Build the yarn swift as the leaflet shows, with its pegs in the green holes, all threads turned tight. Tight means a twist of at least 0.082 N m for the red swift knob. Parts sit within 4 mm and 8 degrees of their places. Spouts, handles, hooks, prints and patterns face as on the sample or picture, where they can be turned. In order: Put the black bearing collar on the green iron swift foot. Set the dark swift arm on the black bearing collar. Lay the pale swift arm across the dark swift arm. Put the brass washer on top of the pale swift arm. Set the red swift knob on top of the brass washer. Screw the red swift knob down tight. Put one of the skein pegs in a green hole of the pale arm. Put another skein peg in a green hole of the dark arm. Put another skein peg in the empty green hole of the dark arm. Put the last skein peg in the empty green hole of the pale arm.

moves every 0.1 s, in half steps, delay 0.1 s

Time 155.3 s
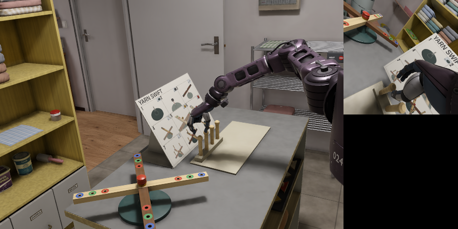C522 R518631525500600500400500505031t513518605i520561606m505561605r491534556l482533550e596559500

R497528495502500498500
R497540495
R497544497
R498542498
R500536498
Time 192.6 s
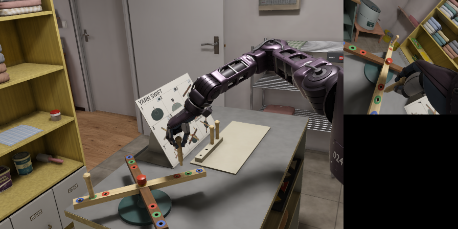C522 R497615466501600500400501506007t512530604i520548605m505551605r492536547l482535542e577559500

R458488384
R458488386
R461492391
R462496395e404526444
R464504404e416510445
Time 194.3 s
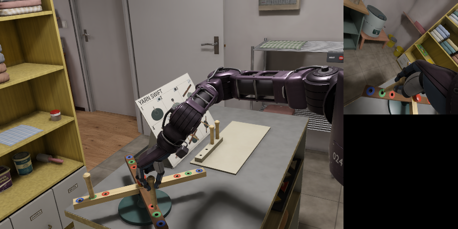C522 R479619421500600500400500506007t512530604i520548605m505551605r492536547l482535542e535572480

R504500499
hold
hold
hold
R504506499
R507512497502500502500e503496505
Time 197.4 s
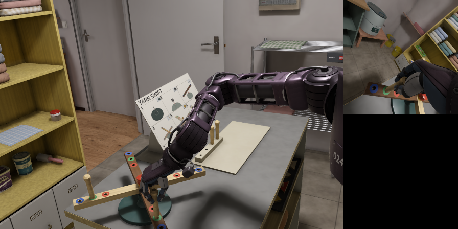C522 R481629419496600506400496505006t512530604i520547605m505551605r492536547l482535542e534575478

R502528500
R502526500
R502520500
Ri499494497m499491496
Rt500515493i499491496m499497499
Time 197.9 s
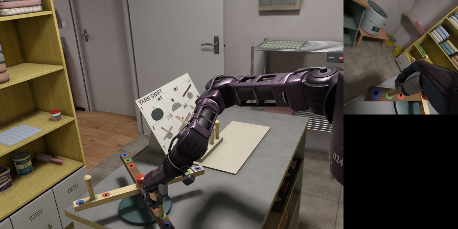C522 R481634419496600506400496505000t515538602i518545605m505543602r492536546l482535542e534578477

hold
R500492502498500500500
R499482504494500499500m500497499
R499474506492500498500i498490496m500496499
R499474504493500496500
R500482500t500515493
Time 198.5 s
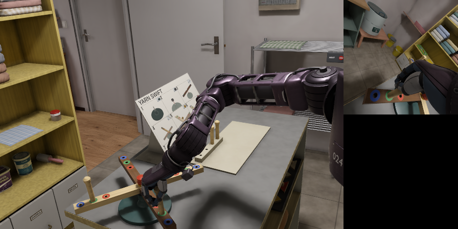C522 R480631420497600502400497505000t515538602i519545605m505542602r491536546l482535542e535576479

R500490498m500497498
Rt501512495i499491497m500499499
Rt501513494i498489496m500498499
Rt501515493m500497499
Rt501512494i498491496m500499499r500500501l500500501
Rt500499499i500500498m500506501l501499503
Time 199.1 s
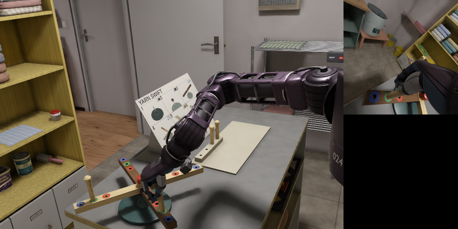C522 R480629420498600501400498506000t514540602i519545605m505541602r492536547l482535542e536575479

Rt499485502i501511500m500515503r500498505l501498506
Rt499481502i501514500m500516503r500498508l500499504
Rt498480502i500512501m500512502l500499502
Rt499489501l500500501
Rt500496500l500500501
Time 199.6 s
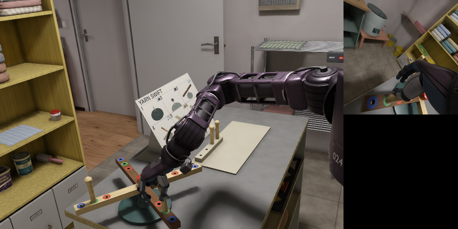C522 R480629421498600501400498506025t513520604i520558605m505558605r492534554l482534547e536575479

hold
Rt500501500l500500501
Rl500500501
hold
Rl500500501
hold
R502496498t500505500i500494500m500495500l501499501
R501482494
R500466492i500494500m500495500
R502450492t500504500i500494500m500495500e496470501
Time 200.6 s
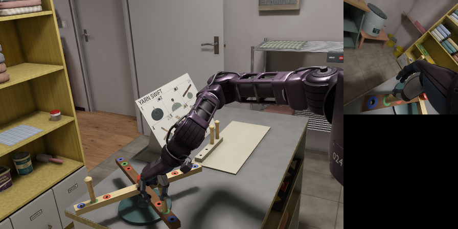C522 R480628420498600501400498506020t513522604i520555606m505556605r492534555l482533550e535575479

R503440497t500504500i500494500m500495500e499456506
R511442505t500504500i500494500m500495500e506448511
R520450513t500504500i500494500m500495500e516456520
R526468520498500498500t500504500i500494500m500495500
R530482521t500504500m500495500
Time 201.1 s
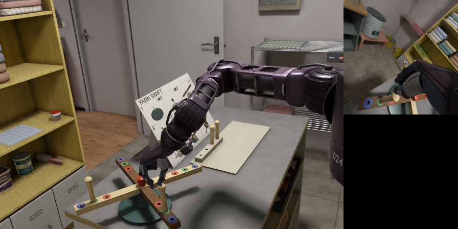C522 R482616421498600501400498505007t513528604i520546606m505549605r492534555l482533550e536565481

R521494515t500504500m500495500
Rt500505500
R502500498t500505500
Rt500503500i500499500
Rt500506497i499496498m500496498
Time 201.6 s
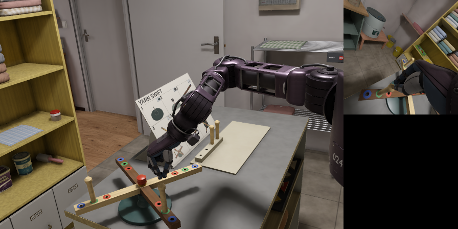C522 R486613424499600500400499505000t513534605i520542606m505542606r492534555l482533550e540564484

R500506498500500498500t501511495i498493497m500494496r500500498l500500498
R498518498t501513494m499493496
R498526498t501506498i500499499m500498499r500500497l501500498
R500526498t501504499i500501500m500499500l501500498
R502522498r500500498
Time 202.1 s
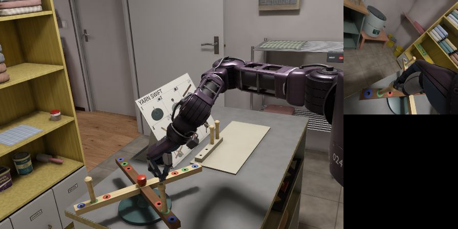C522 R485616424500600500400500505000t512535604i519539604m505540604r492534553l482533548e539565484

R503518497502500500500r500500498
R503516495503500503500r500501498l500501499
R504518493505500503500
R504518493505500503500
R504518493505500503500t501508497i500499499m499498499
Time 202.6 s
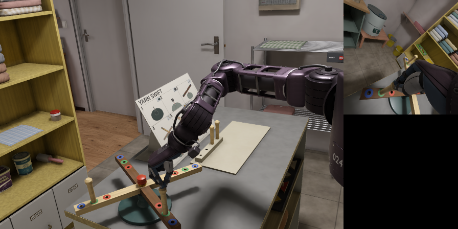C522 R486621424499600502400499505000t512534604i519540605m505540605r492534551l483534546e538568483

R503516495506500501500t502517494i499494498m499494497
Rt503523490i498492496m499492495r500501499l500501499
R502516500t503519492i497492496m500493496r500501498
R500516502500500498500t502511496i498495498m500496499
Rt501506498i499497499m501498500r499500500
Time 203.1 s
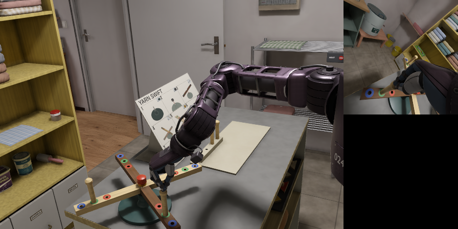C522 R486622422497600505400496505000t512536604i520538604m504539604r492535550l482534545e537568482

R500514502r500499501l500499501
R499506504499500496500t502506498r500499502
R497496505495500495500t501504499i500501500m500500499l500499502
R494486507493500494500i500502500r500500502
R497478505493500496500t501506498m500499499r500500502
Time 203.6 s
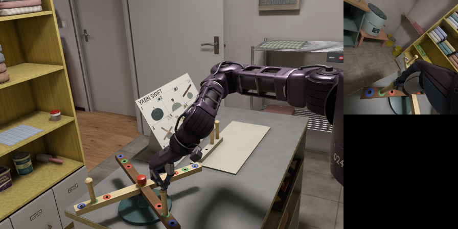C522 R486622423498600503400498505000t512535604i520538604m505540605r492534551l482534546e538568482

R499468504t502509497i499499500m500497499
R502466500t502511496i499498499m500496498r499500500
R500478498t502512495i499497498m499495497r500500499l500500499
R501490496t502512495i498495498r500500498
R500498498t502514494i498494497m499494496l500501498
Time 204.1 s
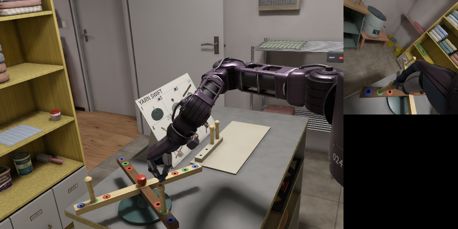C522 R486616424500600500400500505000t513536604i520540605m505540605r491534552l482533547e540566484

Rt502514494i497493497m500493497r500501498
Rt502511495i498494497m500495497r500500498l501501498
R500490500t501508496i498497498m500497498l501500499e502488502
R499472506t500496499i501506500m500507500r500500502l501499502
R490460526t500483501i501517502m500517502r500499504
